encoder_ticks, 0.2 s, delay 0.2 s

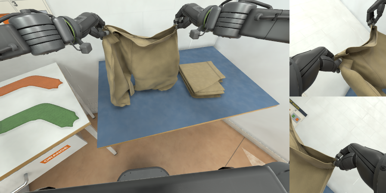R joints 132 59 -122 116 38 -31 76, 597 -179 388, 60 22 -77, 72 27 64, 0, tips 13 39 103, 18 50 105, 3 40 105, -11 39 102, -23 40 92. L joints 114 56 -100 123 40 -42 72, 559 100 381, 56 -28 -78, -70 34 -63, 0, tips 25 -52 96, 13 -53 104, 4 -30 100, -11 -41 103, -23 -72 92. Torso joints 688. Base. Head -5 52. Camera 128 -7 570, 60 -6 -79, -9 -100 0
3547,2719,656,3365,2486,1695,2914,0,13,39,103,18,50,105,3,40,105,-11,39,102,-23,40,92,3350,2683,910,3445,2501,1567,2864,0,25,-52,96,13,-53,104,4,-30,100,-11,-41,103,-23,-72,92,688,0,0,2048,1988,2645

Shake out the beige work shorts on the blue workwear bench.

3538,2727,653,3388,2482,1671,2919,0,19,77,74,17,26,93,5,27,97,-11,39,102,-23,40,92,3348,2692,875,3437,2557,1633,2785,0,19,-72,80,17,-30,94,5,-28,99,-11,-41,103,-23,-72,92,688,0,0,2048,1988,2645
